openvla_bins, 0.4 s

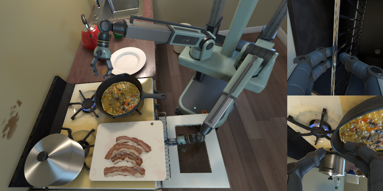R -231 -115 798, -17 92 36, 97 22 -10, 34, tips 0 -26 146, 12 25 147, -12 25 147. L 174 352 1097, -84 29 46, -54 -45 -71, 3, tips 0 15 144, 12 -5 145, -12 -4 146. Camera 1623, -15 -53 -84

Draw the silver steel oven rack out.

128 128 128 128 128 128 69 128 128 128 128 128 128 128 128 128 192 123 120 128 128 128 0 128 128 128 128 128 128 128 128 128
